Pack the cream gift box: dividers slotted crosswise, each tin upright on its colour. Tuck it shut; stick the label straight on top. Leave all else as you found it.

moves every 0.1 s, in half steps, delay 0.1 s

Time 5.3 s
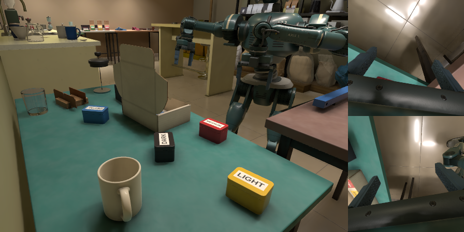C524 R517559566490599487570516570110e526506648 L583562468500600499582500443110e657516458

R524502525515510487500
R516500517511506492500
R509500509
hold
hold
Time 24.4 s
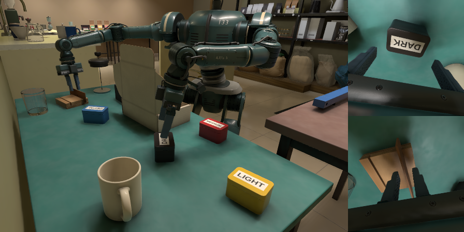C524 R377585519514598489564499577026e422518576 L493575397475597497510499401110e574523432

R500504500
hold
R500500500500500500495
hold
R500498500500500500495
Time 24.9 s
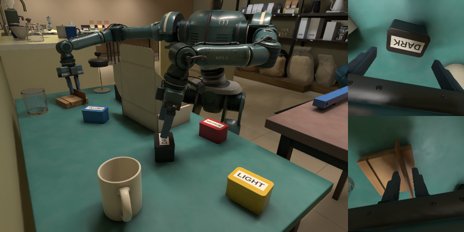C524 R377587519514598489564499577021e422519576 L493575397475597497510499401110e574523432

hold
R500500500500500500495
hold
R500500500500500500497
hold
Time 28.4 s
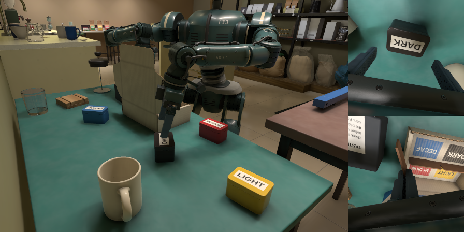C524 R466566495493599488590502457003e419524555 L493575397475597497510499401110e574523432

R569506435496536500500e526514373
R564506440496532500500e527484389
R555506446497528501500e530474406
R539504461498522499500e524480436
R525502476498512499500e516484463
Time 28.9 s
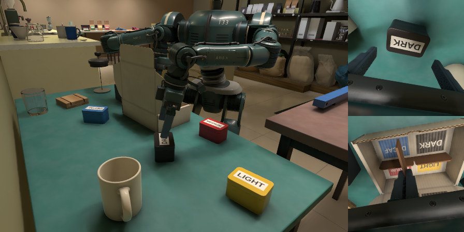C524 R483568478487599489572501431003e426527522 L493575397475597497510499401110e574523432

R511502490498506499500
hold
hold
R492508494
R486520489
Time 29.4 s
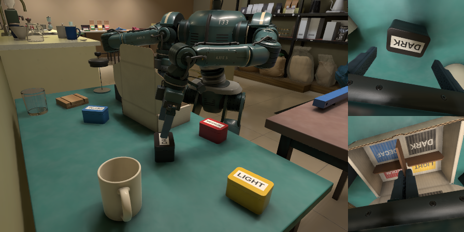C524 R487569475487598488568500426003e428525517 L493575397475597497510499401110e574523432

R490538493500502500500
R496552498
R498546499
R500532500
R500516500
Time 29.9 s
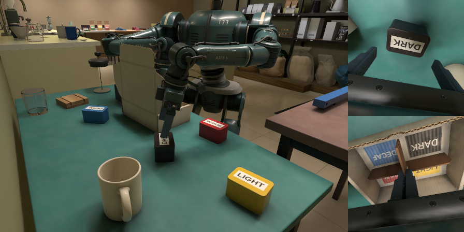C524 R485579473487598489567500426003e428530519 L493575397475597497510499401110e574523432

hold
hold
R500510500
R500520500
R500526500
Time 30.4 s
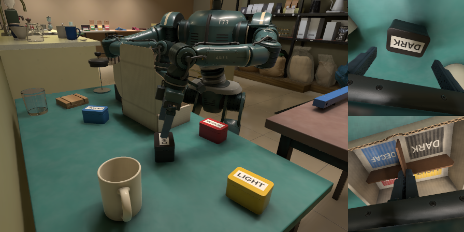C524 R485581473487598488567500426003e428531520 L493575397475597497510499401110e574523432

R500528500
R502528501500498500500
R502524501
R500520500
R500514500
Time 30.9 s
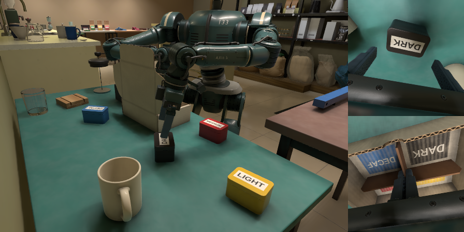C524 R485588473487598488568500426003e429534521 L493575397475597497510499401110e574523432

R500508500
hold
hold
R502502501500500500513 L500510500
R502500501 L500522500
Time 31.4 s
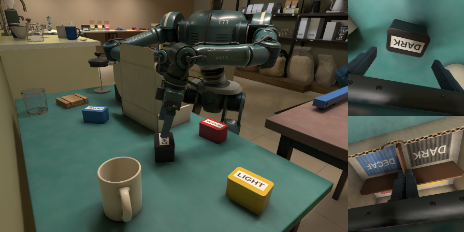C524 R485589473487598488568500427003e429535521 L493575397475597497510499401110e574523432

L498536499
R500496500 L498544499
R500486500 L500538500500502500500
R498470499 L500528500500502500494
R496442498e495466493 L500514500500500500500
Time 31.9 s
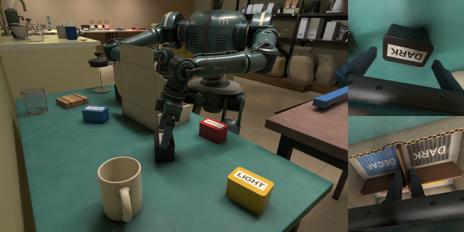C524 R485588474487598488568500427016e429535521 L493584397476597497510499400110e573528433

R494418499
R486404502 L500500500500500500494
R476400504502500501540
R471398501502500501540e486426511 L500500500500500500494
R469396500500500500540e486408520 Le500502500
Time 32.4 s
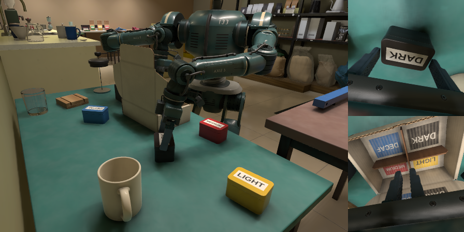C524 R482566474487598488568501427016e426523520 L493586397476597497509499400098e573529433

R467398500500500500540e490414526 L503498499500500500494
R463400498502498501540e492420531 L500498500
R460400496502496501540e498424532
R456402494503496499540e500436533
R448408488503492499540e503438535
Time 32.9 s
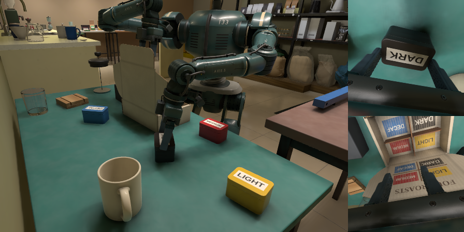C524 R472537473487598489569501428061e424500528 L493586397476597497509500400093e573529433

R438414481502488501540e506442534 L500500500
R426432473503484499500e507460523
R419456465504476500500e505476513
R418494458504470500500e501496503
R422528456505466498500
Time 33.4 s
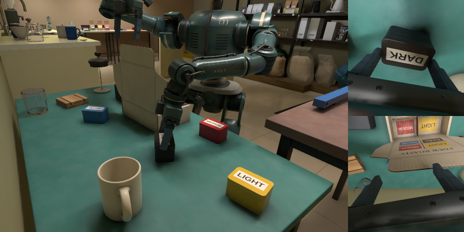C524 R453517467490599490578502438106e425487535 L493586397476597497509499400093e573529433

R430562462505466498500
R439582471503468499500
R449594482503472499500
R456600490503476499500
R461602494501478498500
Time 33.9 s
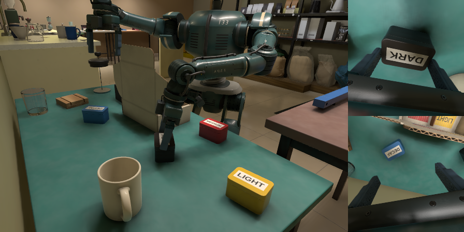C524 R435533459495600492593502464110e423496534 L493586397476597497509499400093e573529433

R462602500501482498500
R465602503500486500500
R466602506500488500500
R469594505501490498500
R471584506500490500500
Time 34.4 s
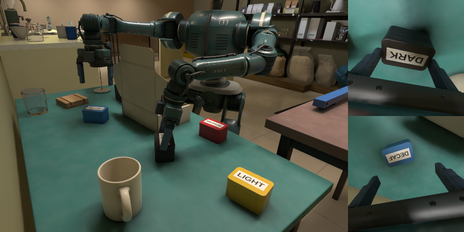C524 R425562459498600493598501480110e420508537 L493586397476597497509499400093e573529433

R480558504500494500500e500516500
R489536504500496500500e500504500
R496516500
hold
hold
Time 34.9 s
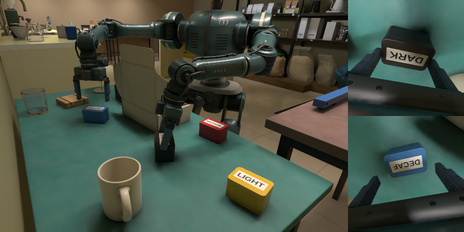C524 R420577460499600493599500486110e420513538 L493586397476597497509500400093e573529433

hold
hold
L500488500
L504474500
L520456505500498500500
L539444516500494500500e553472477
